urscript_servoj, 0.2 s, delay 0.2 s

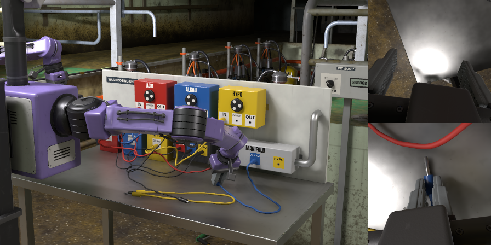R joints 104 80 56 90 -42 -55 -44, 534 -416 19, 36 44 -82, 77 -63 0, 13. L joints 126 61 79 122 -35 -109 70, 425 197 251, 15 -8 -99, -43 -90 0, 94. Torso joints 670. Base. Camera -1008 -1205 610, 84 50 -22, 51 -86 0
servoj([1.8147, 1.3986, 0.9707, 1.5770, -0.7334, -0.9520, -0.7728]) # right
rq_move(219) # right
servoj([2.1922, 1.0695, 1.3721, 2.1236, -0.6171, -1.9085, 1.2157]) # left
rq_move(1) # left
set_torso([0.670])
set_base([0.000, 0.000, 0.0000])

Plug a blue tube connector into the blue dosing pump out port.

servoj([1.9671, 1.2054, 0.8964, 1.5535, -0.9142, -1.3075, -0.2972]) # right
rq_move(254) # right
servoj([2.1911, 1.0707, 1.3719, 2.1227, -0.6178, -1.9083, 1.2138]) # left
set_base([0.000, 0.000, -0.0001])
